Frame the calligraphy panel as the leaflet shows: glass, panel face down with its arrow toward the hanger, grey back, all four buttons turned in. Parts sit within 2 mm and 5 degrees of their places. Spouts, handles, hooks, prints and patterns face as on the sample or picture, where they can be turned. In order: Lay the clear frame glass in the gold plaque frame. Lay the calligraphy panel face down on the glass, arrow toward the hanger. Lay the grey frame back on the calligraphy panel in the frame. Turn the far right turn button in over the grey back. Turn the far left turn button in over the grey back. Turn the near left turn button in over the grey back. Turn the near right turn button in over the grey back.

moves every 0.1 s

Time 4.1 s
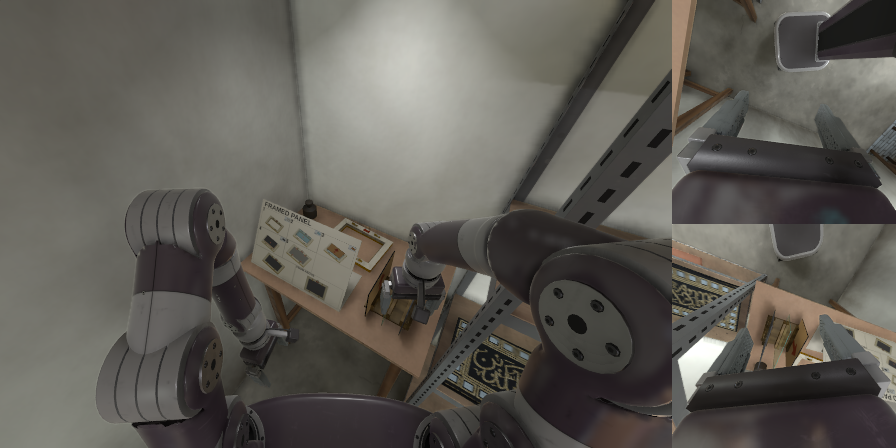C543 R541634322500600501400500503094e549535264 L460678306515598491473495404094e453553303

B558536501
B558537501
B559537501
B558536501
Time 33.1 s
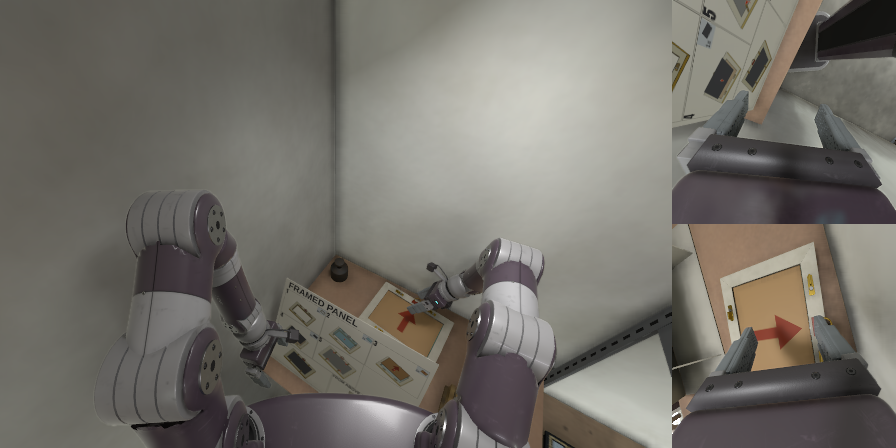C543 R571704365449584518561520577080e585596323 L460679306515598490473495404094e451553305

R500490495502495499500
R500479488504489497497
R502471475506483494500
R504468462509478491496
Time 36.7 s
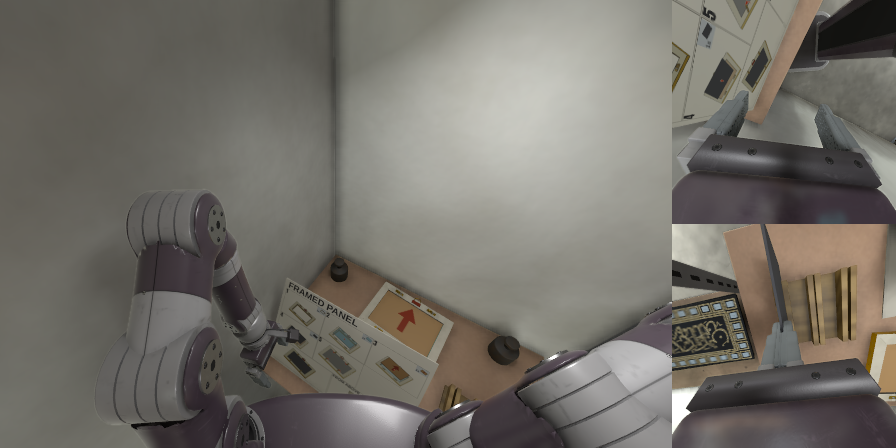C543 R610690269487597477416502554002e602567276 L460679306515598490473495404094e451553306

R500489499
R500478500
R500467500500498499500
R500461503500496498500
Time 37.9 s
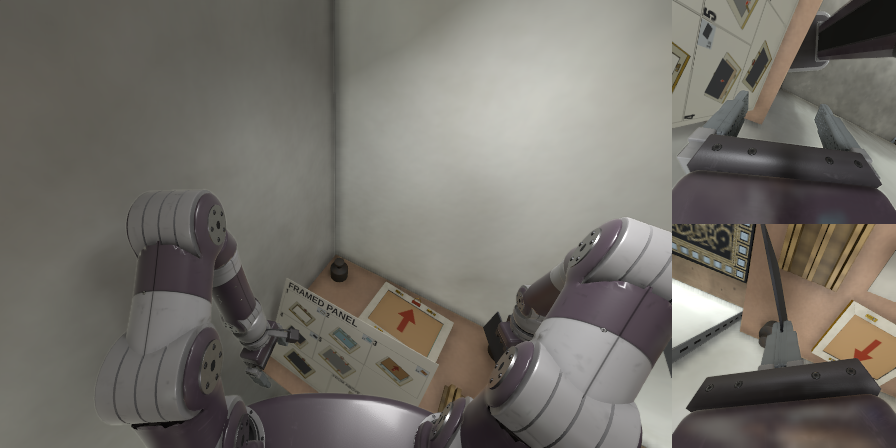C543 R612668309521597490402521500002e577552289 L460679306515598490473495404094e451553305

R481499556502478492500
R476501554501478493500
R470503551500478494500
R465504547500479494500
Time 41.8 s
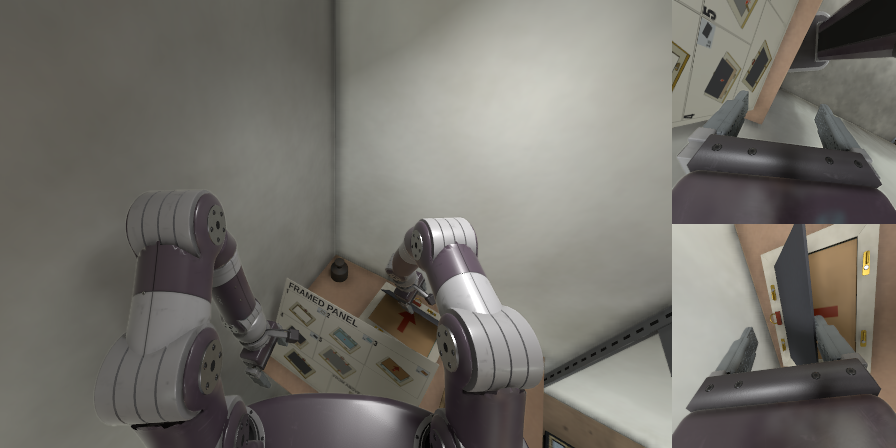C543 R568691360542590510441535427080e545578320 L460679306515598490473495404094e451553305

R488515484
R487518483
R488521483
R489524485
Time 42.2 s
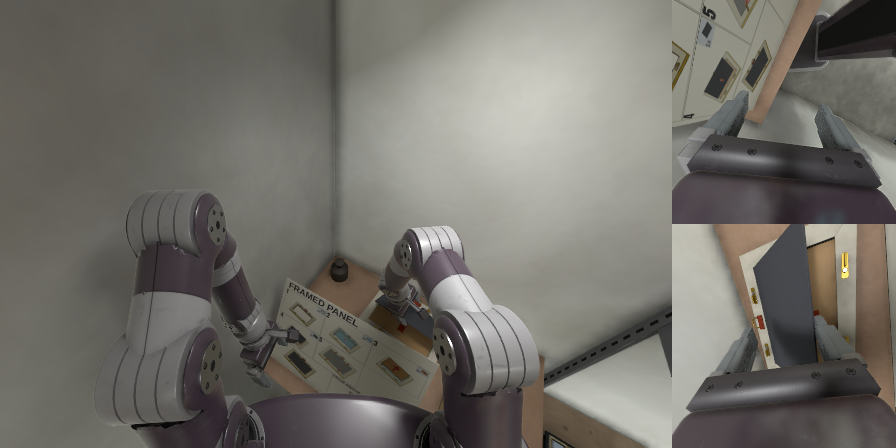C543 R563700353542590510442535427080e542583320 L460679306515598490473495404094e452553305

R491526488
R493526491
R496523493
R498519494
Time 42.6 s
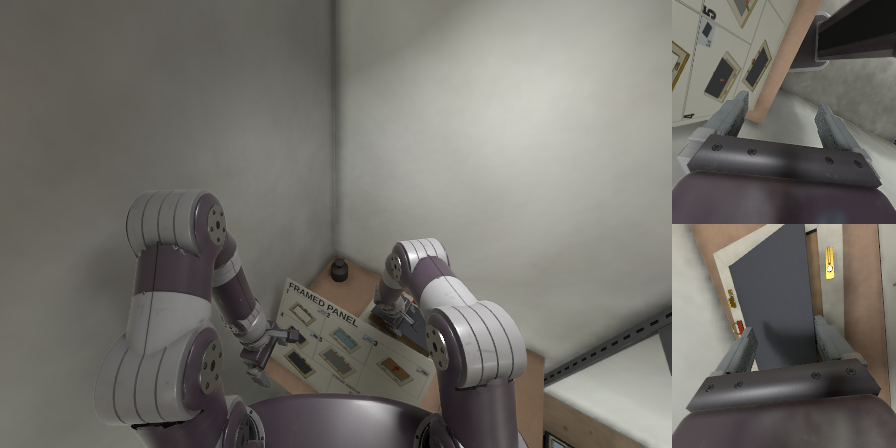C543 R560710350542590510441535427080e539592321 L460679306515598490473495404094e452553305

R498514495
R497510495
R496504495
R496499494
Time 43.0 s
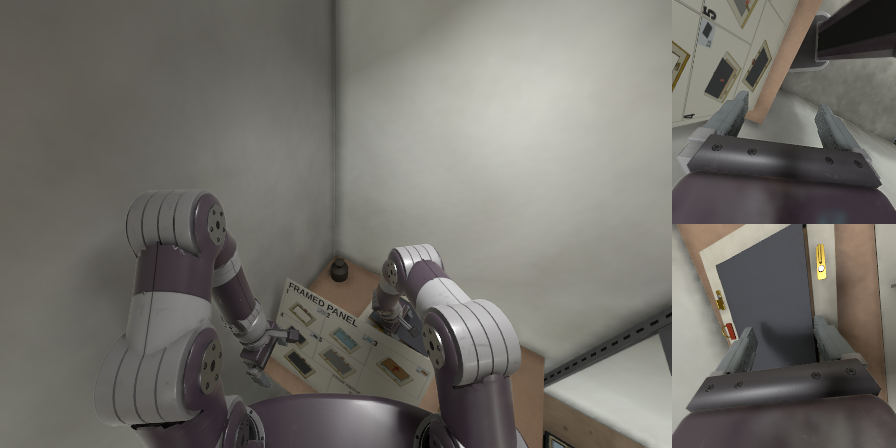C543 R558714348542590510442535427080e538596321 L460679306515598490473495404094e451553305

R497492494
R497486494
R498478496
R499475497
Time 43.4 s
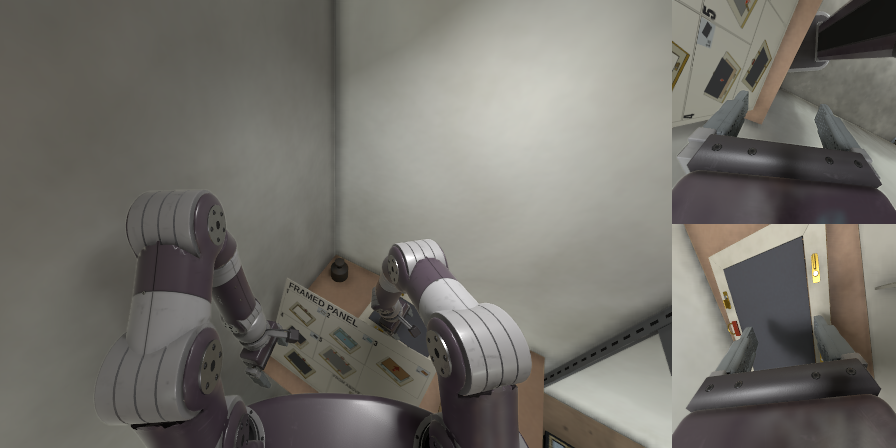C543 R557707346541590511442535427080e537591319 L460679306515598490473495404094e452553305

R500483498
R500493499
hold
hold
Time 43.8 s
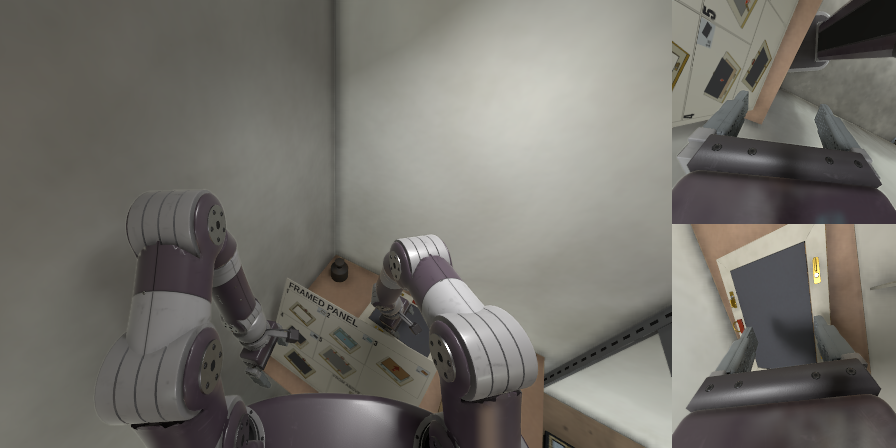C543 R557705346541590510441535427080e537587318 L460679306515598490473495404094e452553305

R502496499502508500500
R504491499506516501500
R508490499510525501500
R513492500514533502493
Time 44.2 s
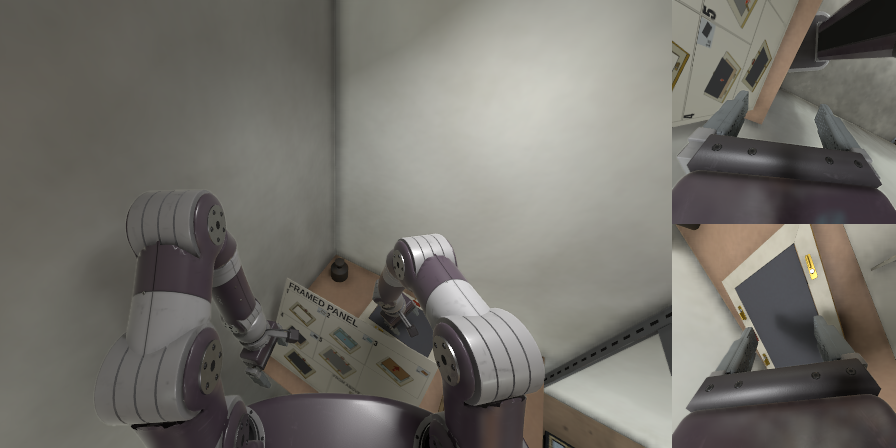C543 R560702346543590508423541451080e538585317 L460679306515598490473495404094e452553305

R517494501517538503500
R520497502519540504491
R521500503519540505500
R521502504519540507491
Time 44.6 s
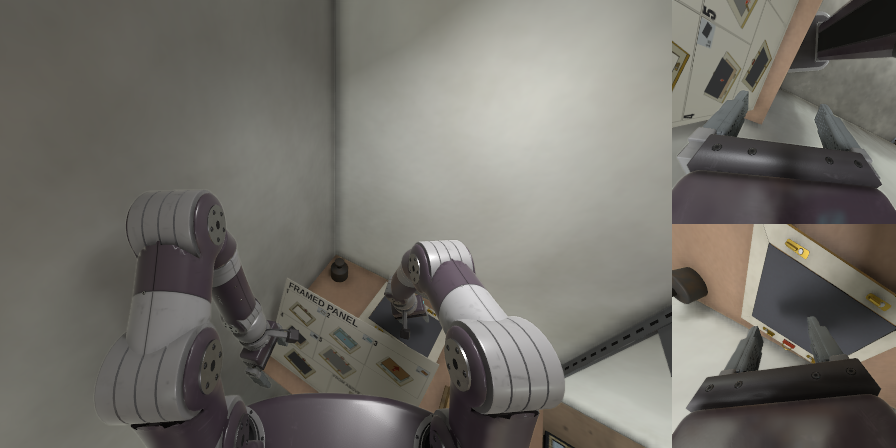C543 R568701348541591508409539514055e545585314 L460679306516598490473495404094e451553305

R521504506518540508500
R520505506516540510490
R519506508514540511500
R518507510512540512491
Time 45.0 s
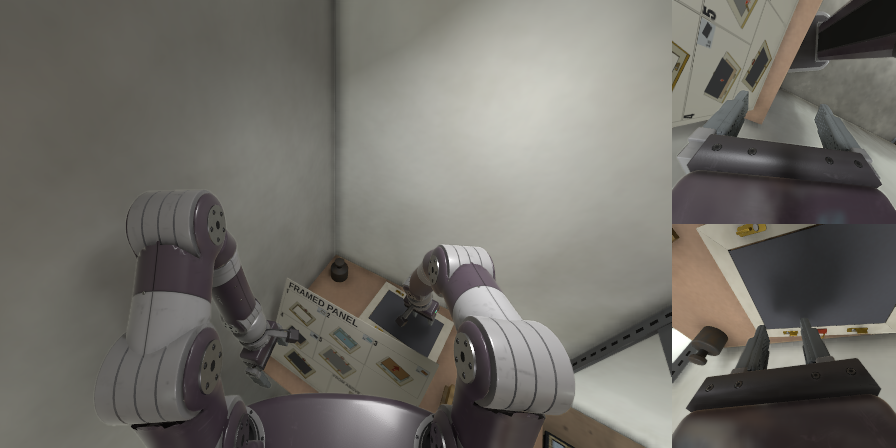C543 R577704352531595508431517571036e554588313 L460679306515598490473495404094e451553305

R517508511510540512500
R517508512508540512491
R516509512505540512500
R514509513504540511494
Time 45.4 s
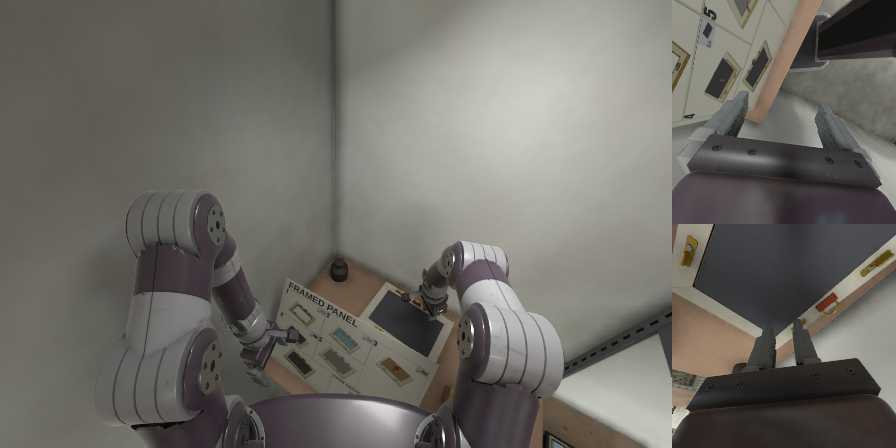C543 R584708357516599503483500599021e564592318 L460679306515598491473495404094e451553305

R513510514502541510500
R512510514501541509500
R509511513501540508500
R507510510501536506500
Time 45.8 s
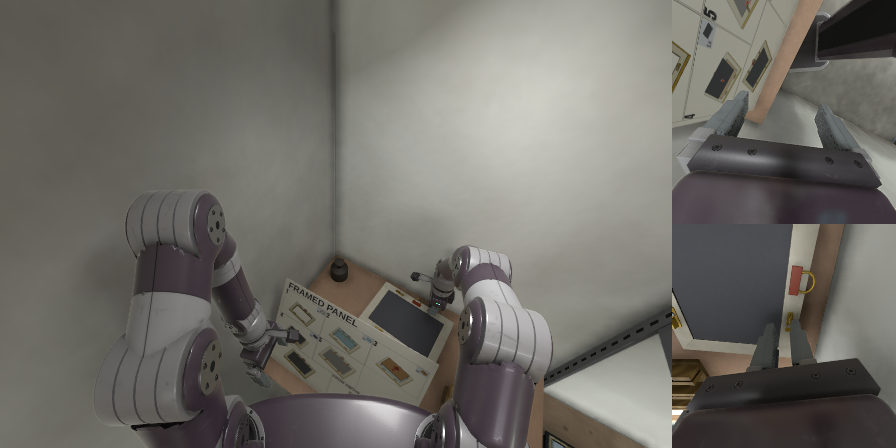C543 R588713363503600498542500591021e571601322 L460679306515598491473495404094e451553305

R504507506502527503500
R501504503502518501500
R500502500502509500500
R500500499501503500500
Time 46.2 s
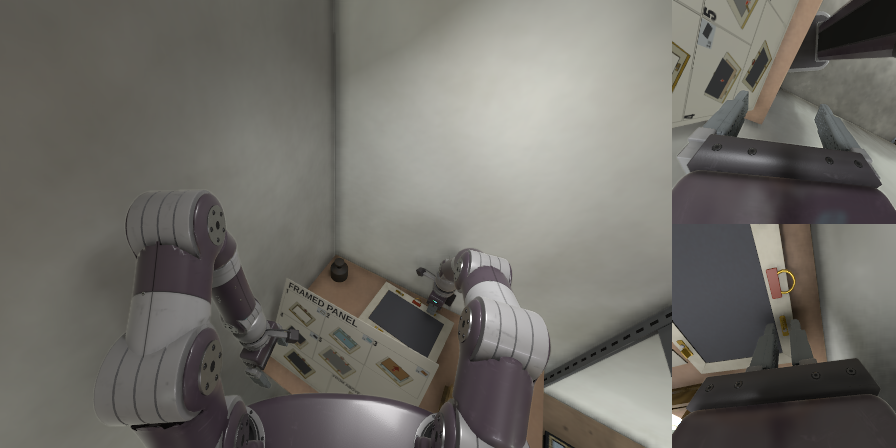C543 R589715365500600500562500578021e573604323 L460679306515598490473495404094e451553305

hold
hold
R500504500501499500500
R500509499
R499510498
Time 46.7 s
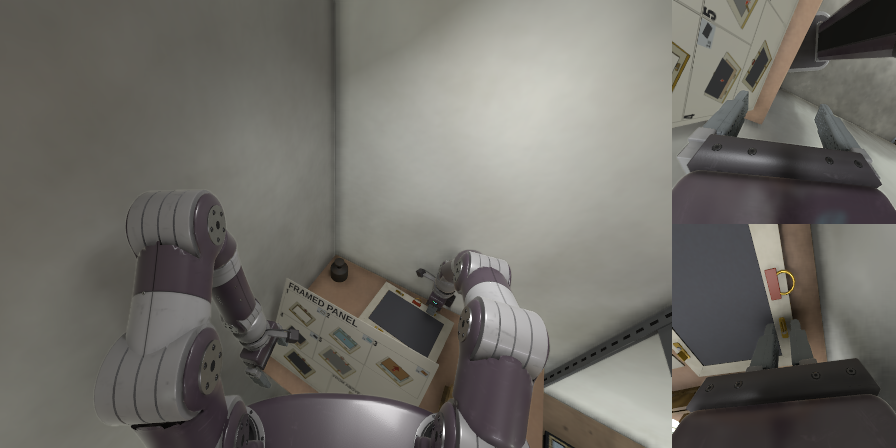C543 R589717365500600501562500578021e574606323 L460679306515598490473495404094e451553305

R499506499500499500479
R499502499
hold
hold
R500501499
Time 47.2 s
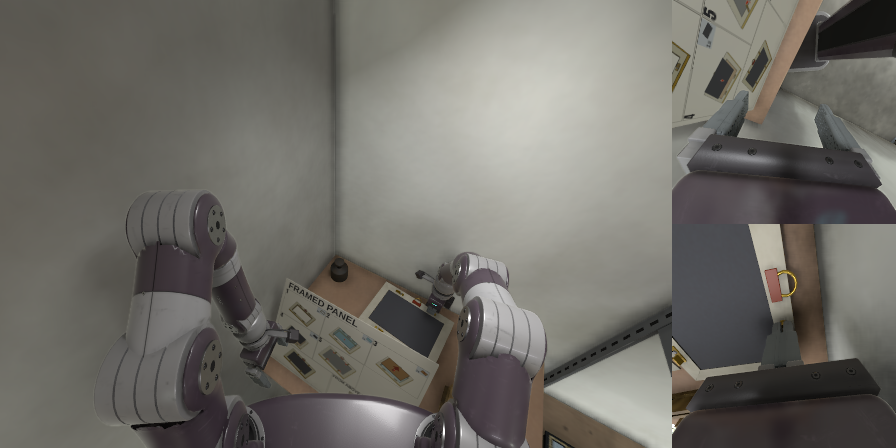C543 R589719365500600501562500579002e574607323 L460679306515598490473495404094e451553305

R499508498
R499514497500498500500
R498516496500488500500
R498513495500476500500
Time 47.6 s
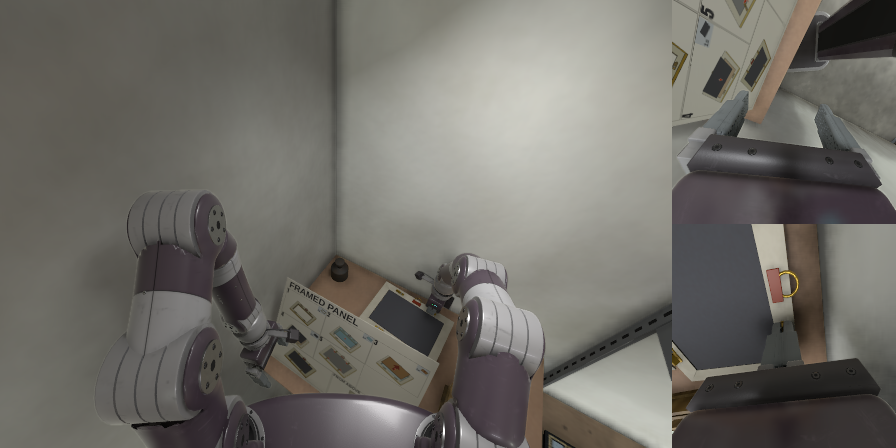C543 R590720366500600501559499580002e575609325 L460679307516598491473495404094e452553307

R498513494499460500500
R498513492498449500500
R499513492499444500500
R500513492499442500500
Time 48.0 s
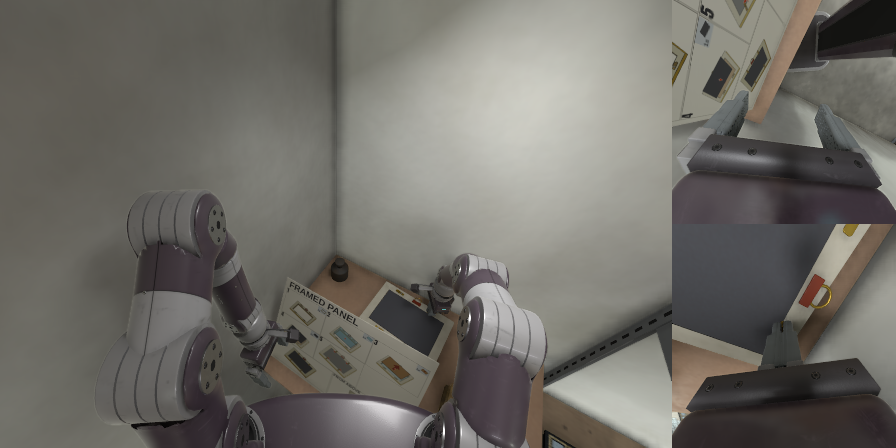C543 R590720364500600502492498600002e575608324 L461679307516598491473495404094e452553307

R501513492498442500500
R501513493498445500500
R501513494499458500500
R501512496499472500500
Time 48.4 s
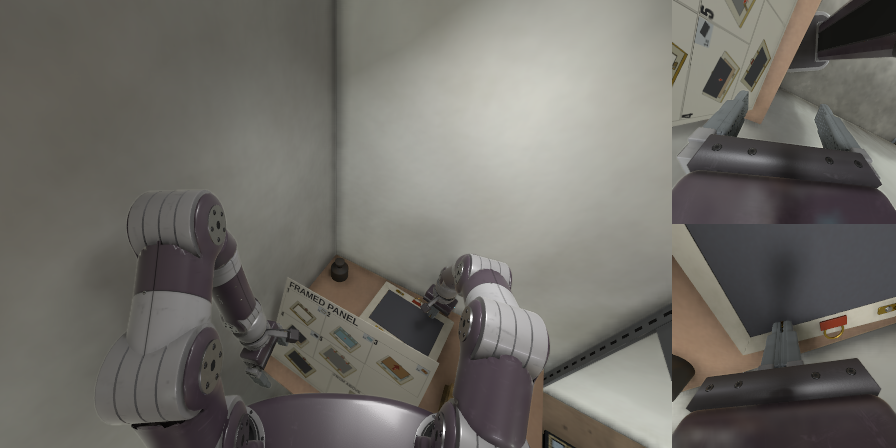C543 R590720363500600502426499567002e575607324 L460679307516598491473495404094e452553307

R500506497499486500500
R499501498499494500500
R497500495
R495499491
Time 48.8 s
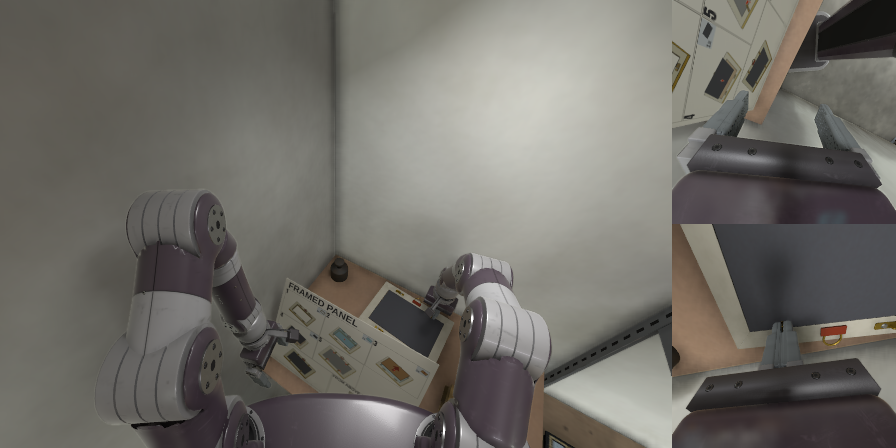C543 R590720361500600501418500558002e574606322 L460679306515598490473495404094e451553305

R492499487
R491499486
R493499489
R495498493499500501514
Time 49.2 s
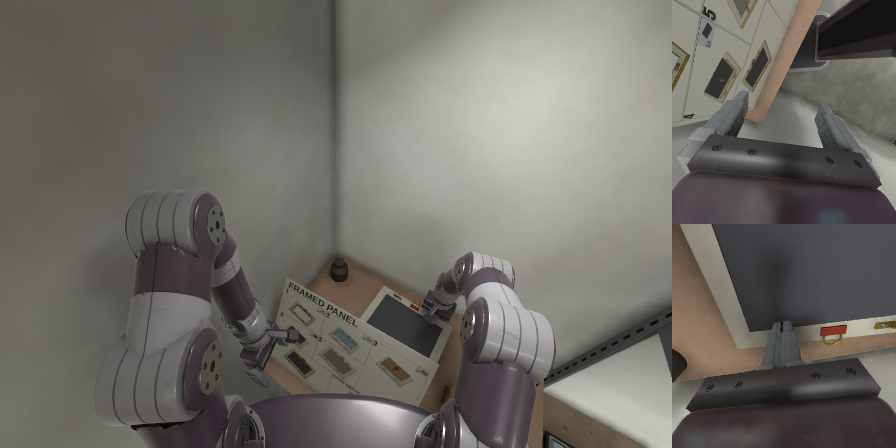C543 R587720356500600501418500557002e574603321 L460679306515598490473495404094e451553305

hold
hold
hold
R500498499500500500504
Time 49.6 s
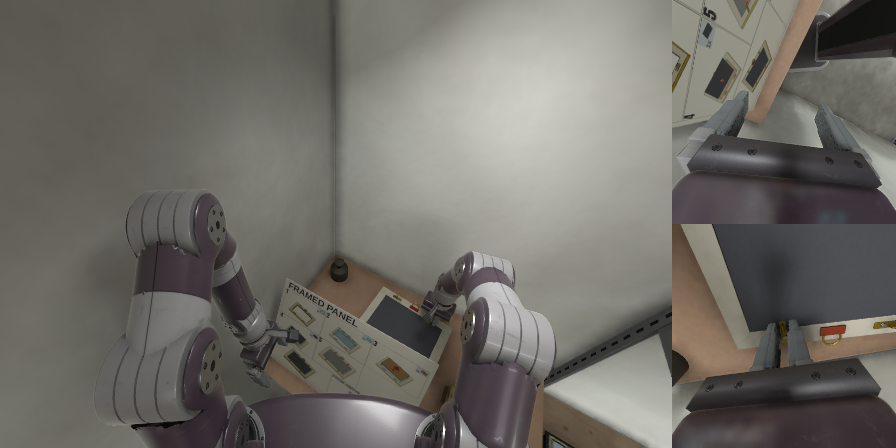C543 R586719356499600500418499557016e573603321 L460679306515598490473495404094e451553305

R499489500500502500500
R496481502500506500500
R487485510500521500500
R479494518500537500500
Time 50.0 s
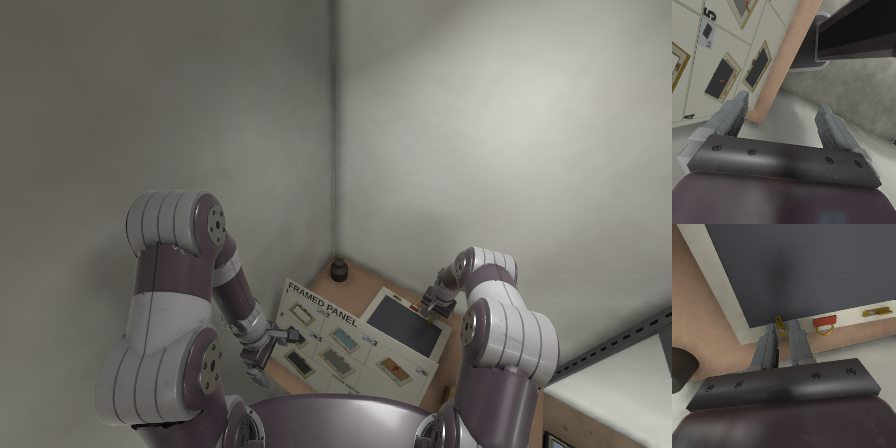C543 R584714358499600501427499568020e571599321 L460679306515598490473495404094e451553305

R474499523500546500500
R472500524500548500500
R472500526500549500500
R472500525501550500500
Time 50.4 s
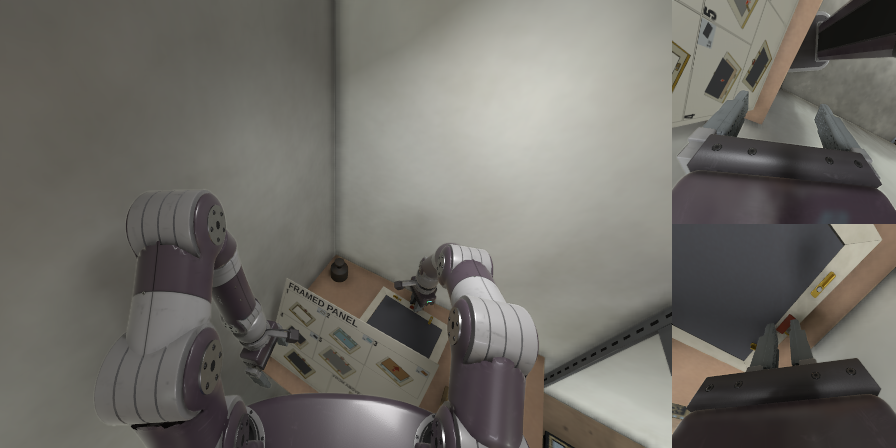C543 R573714368500600500488500599020e564602326 L460679306515598490473495404094e451553305

R472500524501549500500
R474499522501547500500
R479499518500537500500
R486500512500526500500
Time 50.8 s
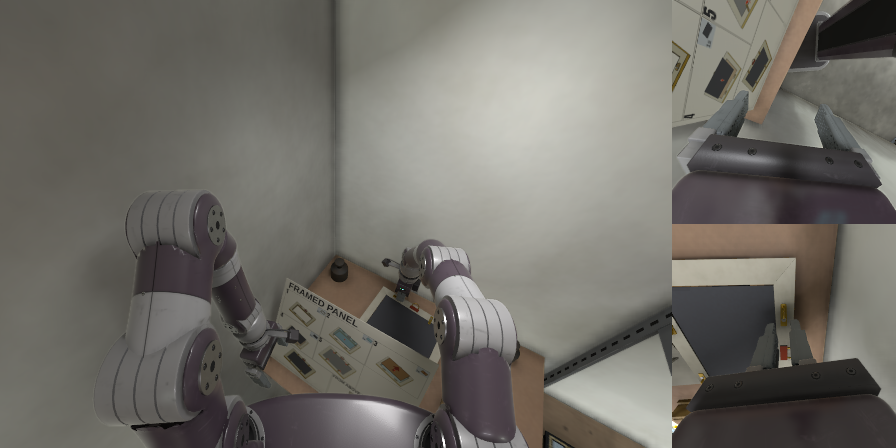C543 R562714378500600500551500586020e557607329 L460679306515598491473495404094e451553305

R493500506501514500500
hold
hold
hold
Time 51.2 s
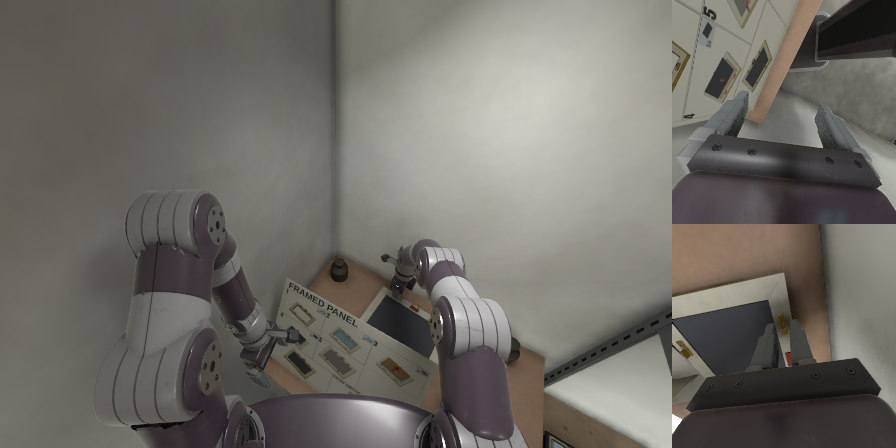C543 R560714380500600501562499579020e555608330 L460679306515598490473495404094e451553305

hold
hold
R499506498
R498511498
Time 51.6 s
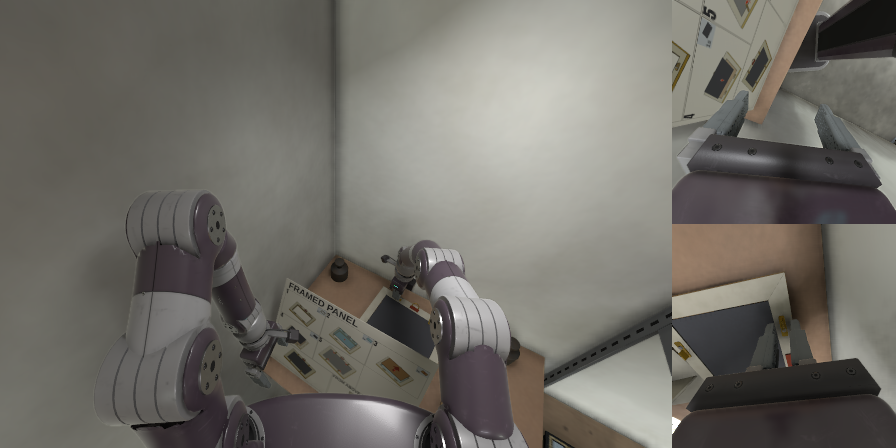C543 R560716379500600501562499579020e555609330 L460679306515598490473495404094e451553305

R498511498
R500506499500500500480
R500503499
R500500499
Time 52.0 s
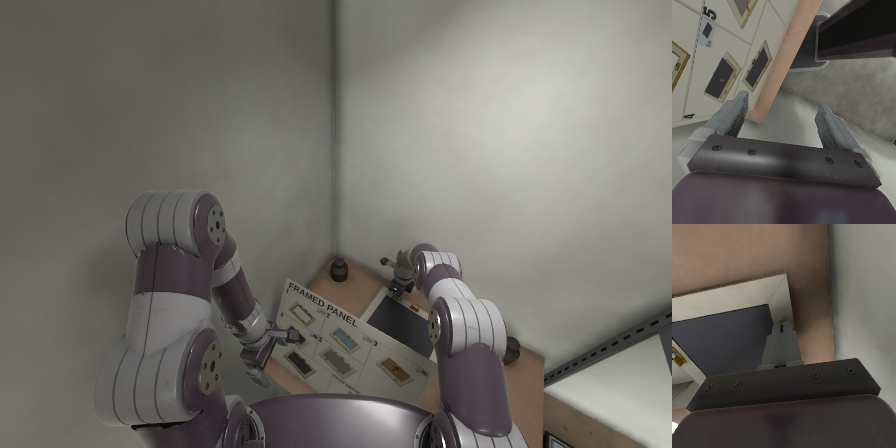C543 R560719379500600501561499579002e555612330 L460679306515598490473495404094e451553305

hold
R500501499
R500507498
R500514497500498500500
R499515496500488500500
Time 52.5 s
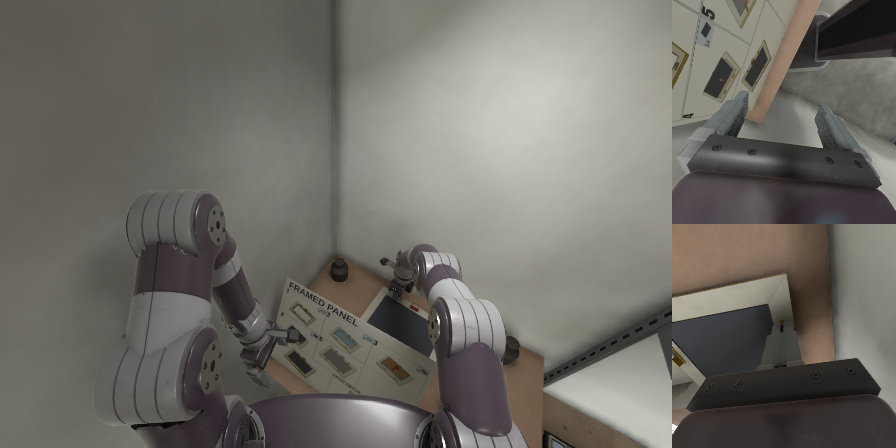C543 R560720381500600501561499579003e556614332 L460679307516598491473495404094e452553306

R499513495499476500500
R498513493499461500500
R499513492498448500500
R499513491498442500500
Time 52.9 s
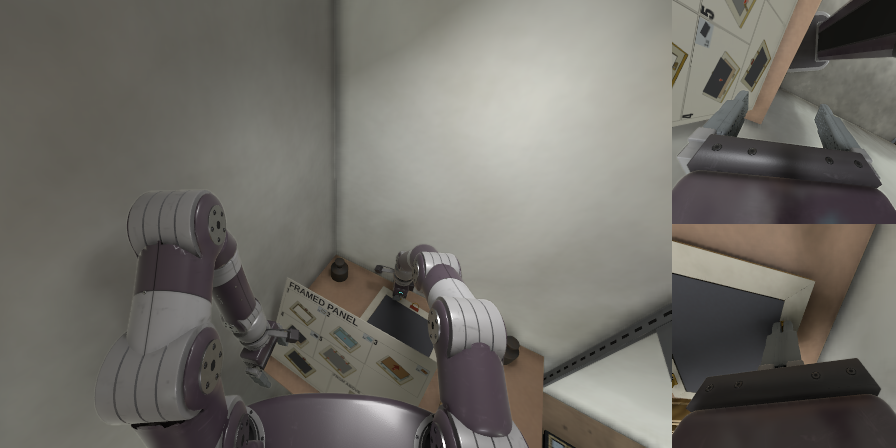C543 R559720380500600502523498597002e555612331 L460679307516598491473495404094e452553307

R500513491498442500500
R502513492499442500500
R502513492499444500500
R502513493499457499500
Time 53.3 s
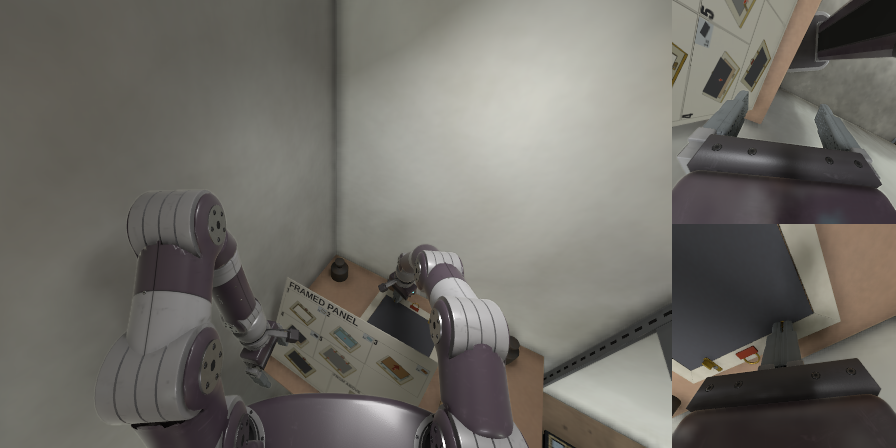C543 R560720378499600502435498576002e556611331 L460679307516598491473495404094e452553307

R502512495499472499500
R501506497499486499500
R500500498499495500514
R500499498499498500500
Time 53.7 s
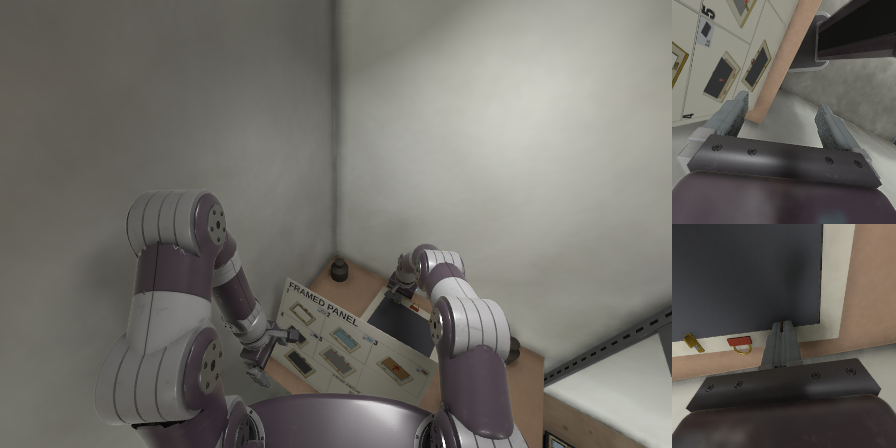C543 R560719376500600501418499558006e556610330 L460679306515598490473495404094e452553305

R500499498
hold
R499496498500500500504
R499488498500499500500
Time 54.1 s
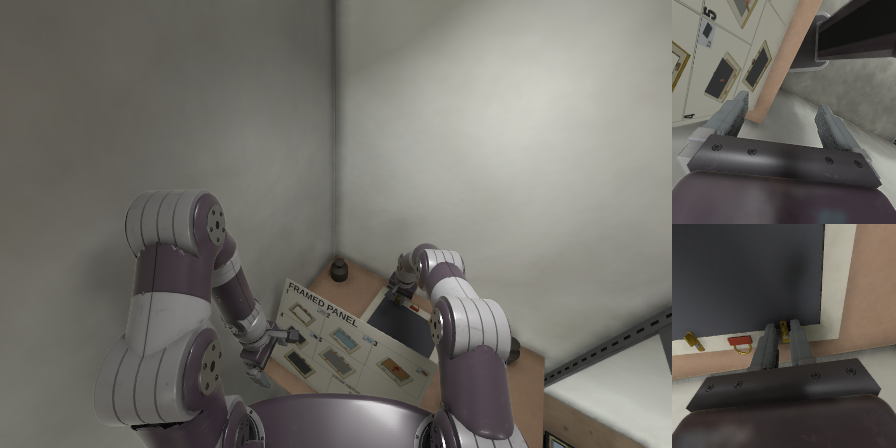C543 R560719376500600500418500557020e556610330 L460679306515598490473495404094e451553305

R497481496500495500500
R490485484500481500500
R481494472500466500500
R476499464500457500500
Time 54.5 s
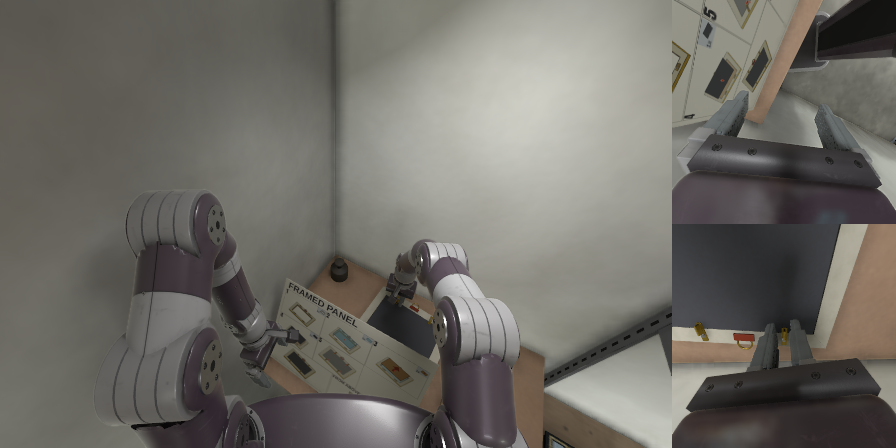C543 R556714369500600501405500533020e553601327 L460679306515598490473495404094e451553305

R474499462500454500500
R475499461500453500500e484487486
R475500462499454500500
R475500462499455500500
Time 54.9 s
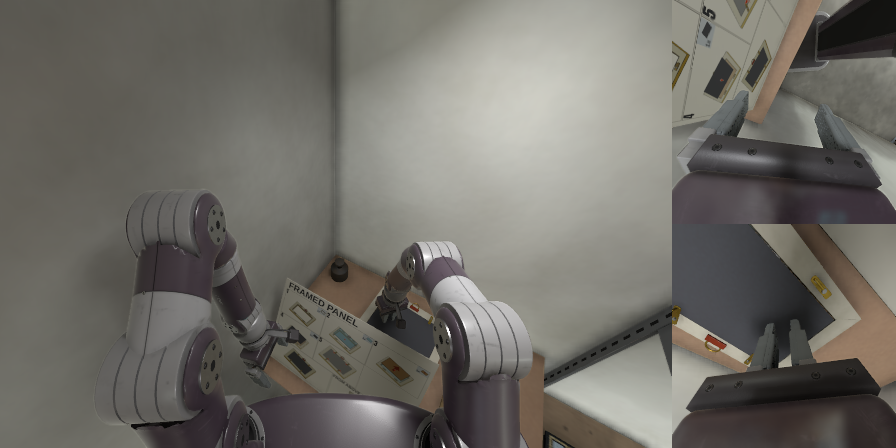C543 R546714356500600501404501472020e546594321 L460679306515598490473495404094e452553305

R477500466499458500500
R482500472499466500500
R487499480500476501500
R493499489500487501500
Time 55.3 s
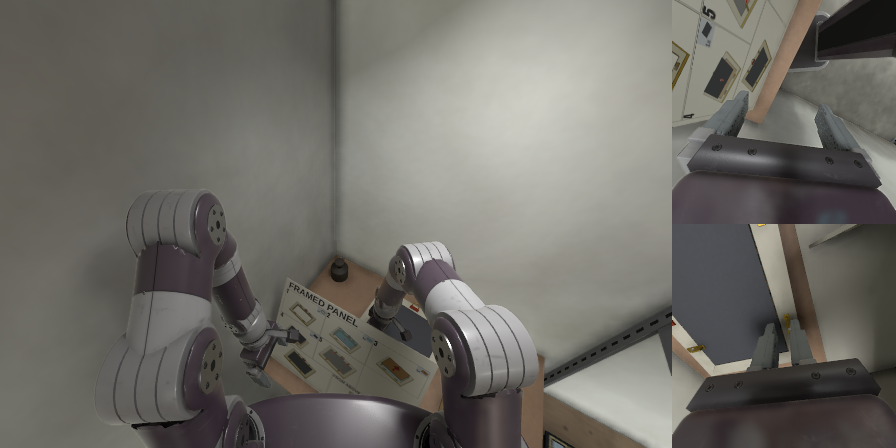C543 R537714342500600501436501423020e540591318 L460679306515598490473495404094e452553305

hold
hold
hold
R501507500
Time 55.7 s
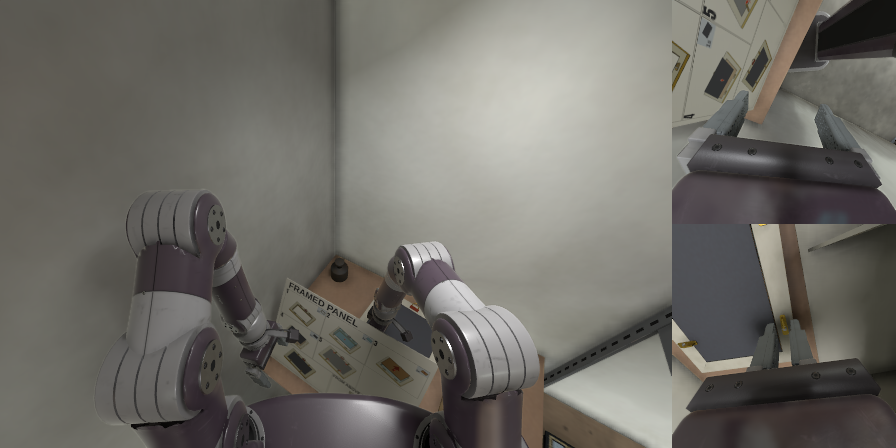C543 R536714341500600501439501421020e539591318 L460679306515598490473495404094e451553305

R501514500499501500500
R501513500
R500507500500500500480
R500502499
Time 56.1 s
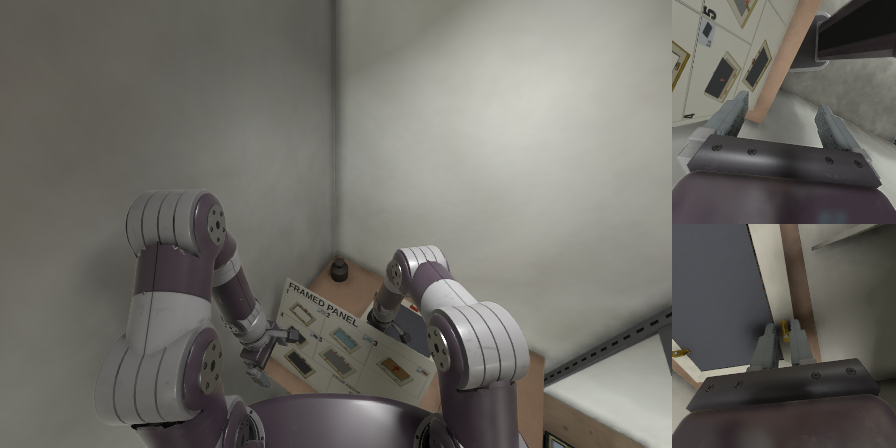C543 R536719341500600500438500421020e540596319 L460679306515598490473495404094e452553305

R500500499
hold
R500501499
R500506498
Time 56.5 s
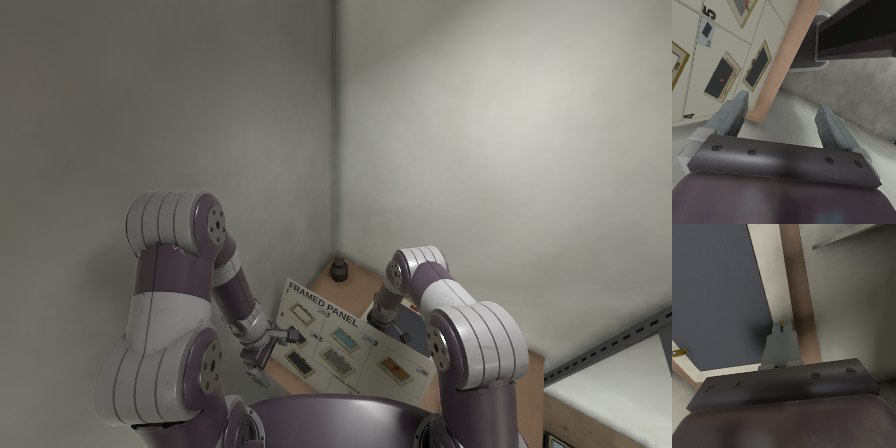C543 R536719342500600500439500421002e539596320 L460679306515598490473495404094e452553305

R501512498500498500500
R501513499500489500500
R502511500500476500500
R502511501499461500500
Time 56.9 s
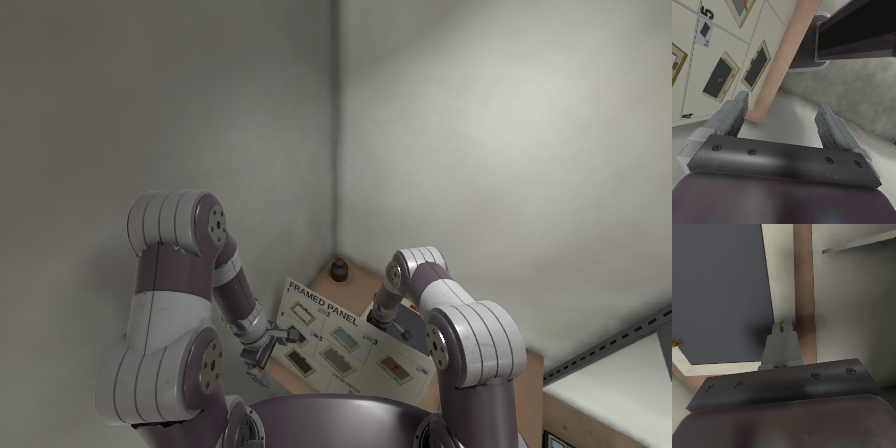C543 R537720343500600501453501412002e540597321 L460679307516598491473495404094e452553307

R502511502499450500500
R501511503500444500500
R500511503500443500500
R499511502500444500500
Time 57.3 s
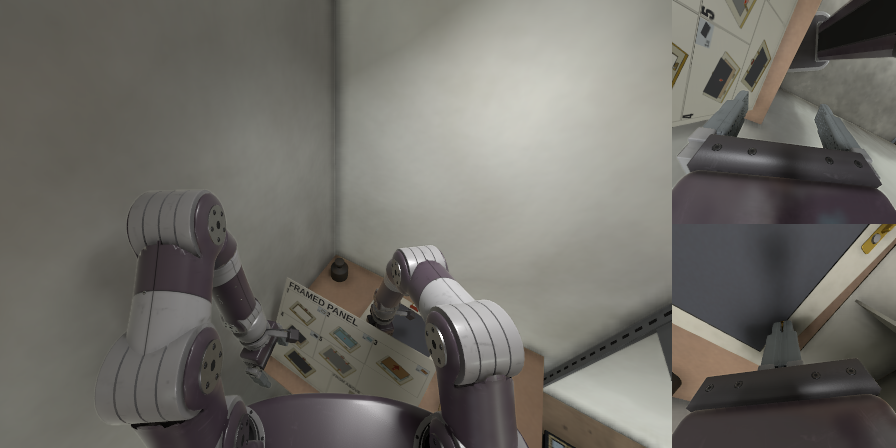C543 R537720345500600501528501404002e540597322 L460679307515598491473495404094e452553306

R498511502500446500500
R498511501500458500500
R499510500500472500500
R500506499500487500500
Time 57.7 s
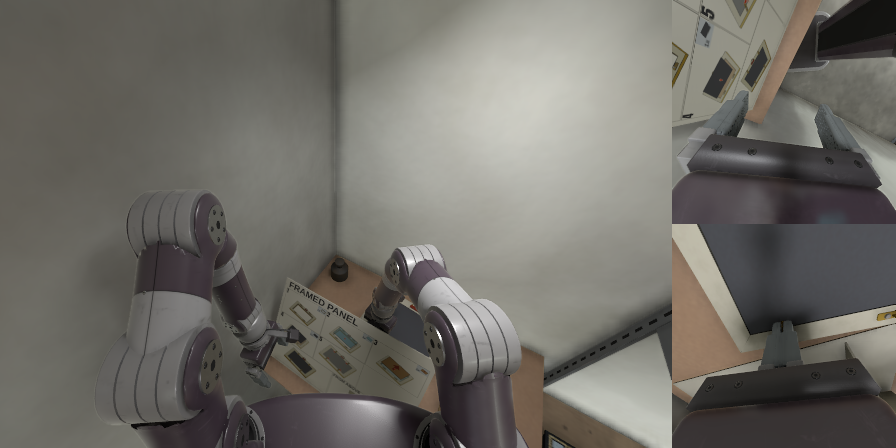C543 R536720346500600501578500438002e539597323 L460679307515598491473495404094e452553306

R500501499500495500514
R500499498
hold
R500499498500500500500
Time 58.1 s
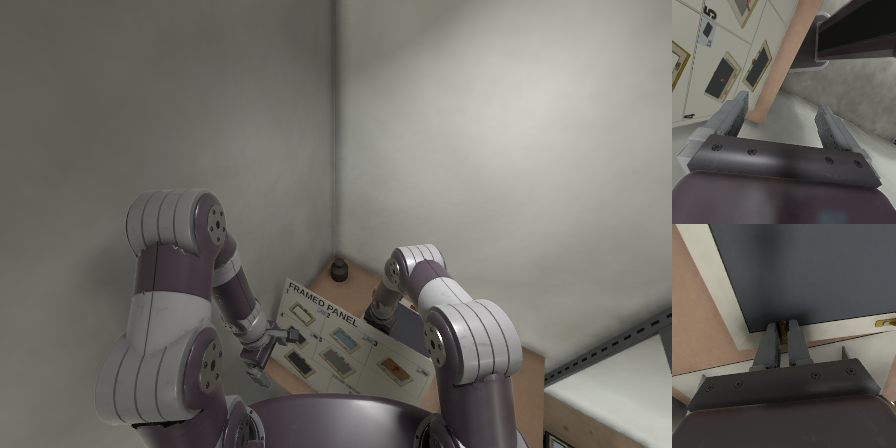C543 R536720345500600501581500441016e539597321 L460679306515598490473495404094e452553305

R500497498500501500504
R501489498500502500500
R504481497500506500500
R513485489500520500500
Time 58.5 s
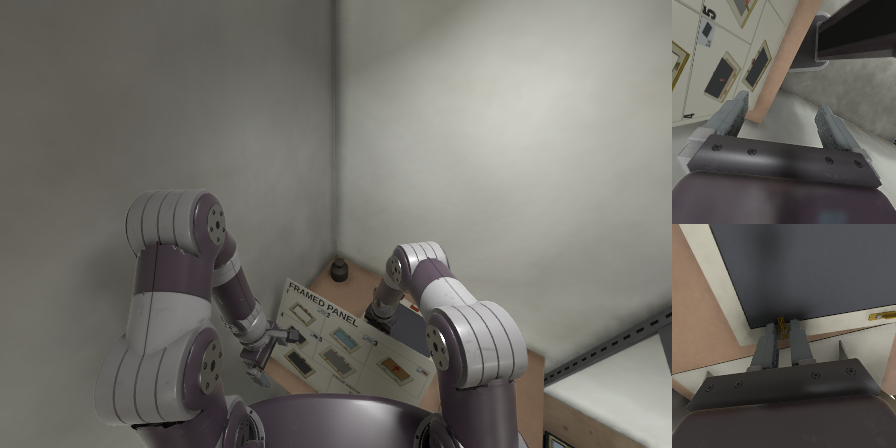C543 R536716344500600501578500437020e540593320 L460679306515598490473495404094e452553305

R521494480500536500500
R526500475500545500500e518496491
R528500474500548500500e520497490
R529500473500549500500e522497491
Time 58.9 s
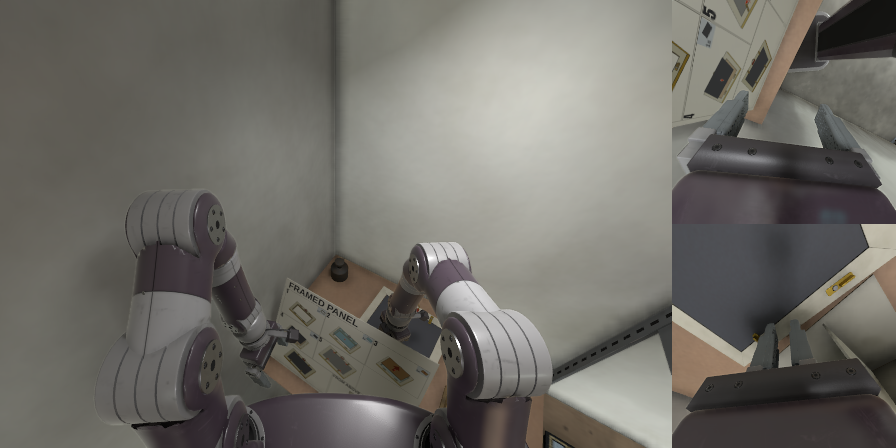C543 R545714336500600501536501407020e547590316 L460679306516598490473495404094e451553305

R528500474499549500500e522497491
R527500475499547500500e522498490
R526500476500545499500e521499486
R520500480500535499500e516500485
